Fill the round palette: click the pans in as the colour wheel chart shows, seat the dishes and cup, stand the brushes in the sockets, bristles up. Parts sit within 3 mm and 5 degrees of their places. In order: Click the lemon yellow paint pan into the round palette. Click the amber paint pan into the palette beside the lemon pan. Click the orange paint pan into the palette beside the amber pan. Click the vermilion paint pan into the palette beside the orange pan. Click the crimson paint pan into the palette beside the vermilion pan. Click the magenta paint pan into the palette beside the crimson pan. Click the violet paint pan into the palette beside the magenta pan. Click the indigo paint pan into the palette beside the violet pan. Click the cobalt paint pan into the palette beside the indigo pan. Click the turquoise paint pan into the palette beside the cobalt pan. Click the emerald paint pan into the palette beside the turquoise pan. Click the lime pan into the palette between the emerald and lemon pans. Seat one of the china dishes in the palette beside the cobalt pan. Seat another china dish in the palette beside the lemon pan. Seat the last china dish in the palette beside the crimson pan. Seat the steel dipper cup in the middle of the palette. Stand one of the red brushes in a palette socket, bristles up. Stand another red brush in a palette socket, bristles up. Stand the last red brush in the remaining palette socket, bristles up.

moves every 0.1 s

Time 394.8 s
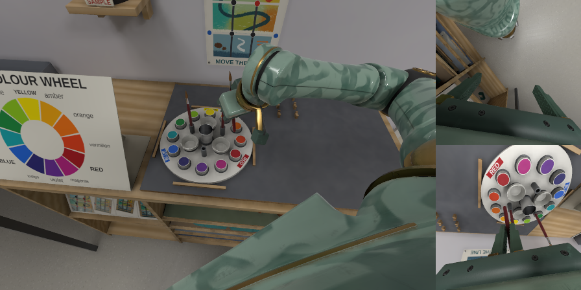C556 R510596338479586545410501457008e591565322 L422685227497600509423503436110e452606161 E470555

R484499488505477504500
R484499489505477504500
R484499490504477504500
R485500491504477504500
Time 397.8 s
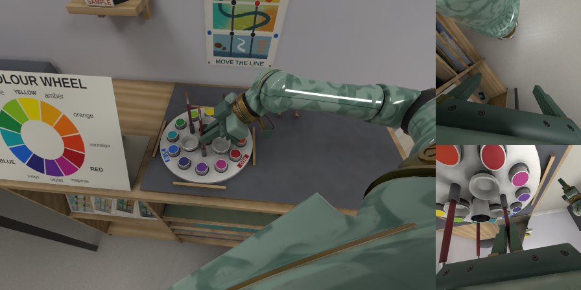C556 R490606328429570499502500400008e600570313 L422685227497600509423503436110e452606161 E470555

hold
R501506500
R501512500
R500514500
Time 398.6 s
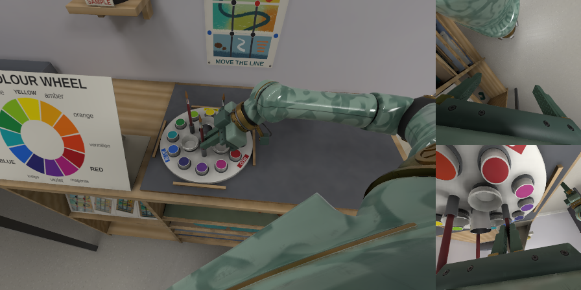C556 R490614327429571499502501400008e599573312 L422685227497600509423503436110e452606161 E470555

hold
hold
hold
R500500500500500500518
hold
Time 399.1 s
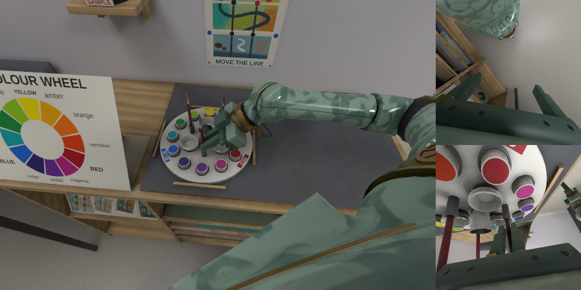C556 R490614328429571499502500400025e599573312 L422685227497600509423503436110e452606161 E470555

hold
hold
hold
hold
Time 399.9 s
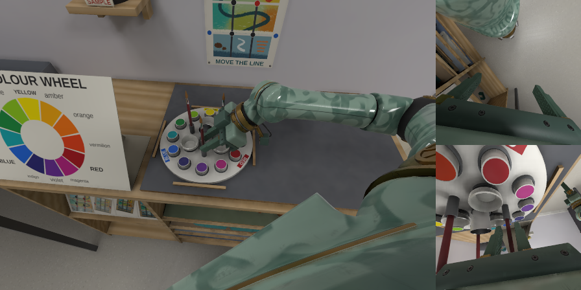C556 R490614328429571499502501400026e599573312 L422685227497600509423503436110e452606161 E470555

R510491500
R521481501499499499500
R533475503499497494500
R541473506501494488500
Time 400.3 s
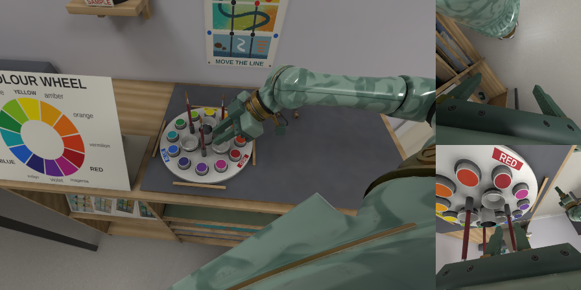C556 R501605329434575497505500400026e606563311 L422685227497600509423503436110e452606161 E470555

R546476511501491485500
R549480515501489486500
R549484518502487487500
R549486519502485488534
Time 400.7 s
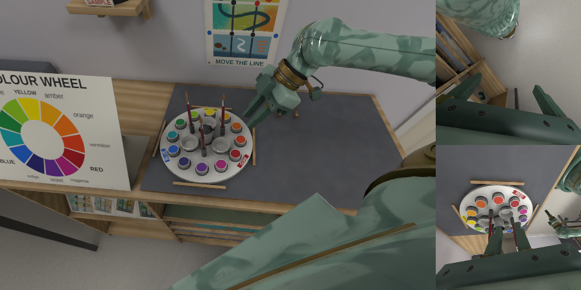C556 R523597336452587490522500402026e613547309 L422685228497600509423503436110e452606161 E470555

R546489519503484489500
R544491519503483490500
R542493518503482491500
R539495518503482493500
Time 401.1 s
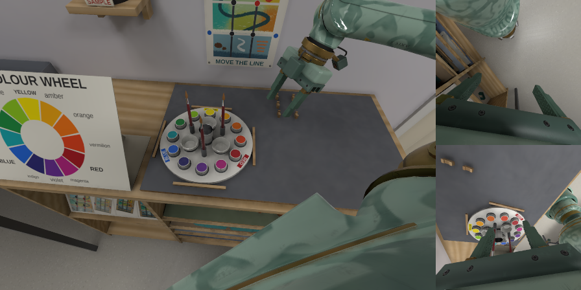C556 R542593344467593483546500411060e615542307 L422685227497600509423503436110e452606161 E470555

R534497515503484494500
R527499511502487496500
R516500506501492497500
hold
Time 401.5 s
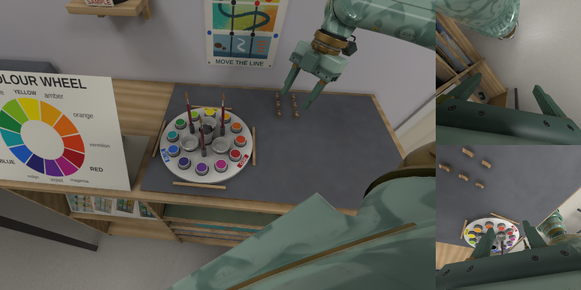C556 R551592348475595481560499420060e615541307 L422685227497600509423503436110e452606161 E470555

hold
hold
R500499500
hold
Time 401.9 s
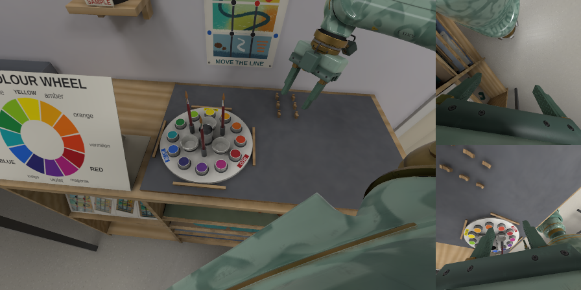C556 R551592348475595481559499420060e615541307 L422685227497600509423503436110e452606161 E470555

hold
hold
hold
hold
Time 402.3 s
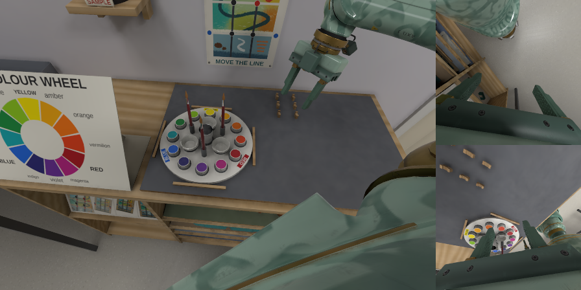C556 R551592348475595481559499420060e615541307 L422685227497600509423503436110e452606161 E470555

done
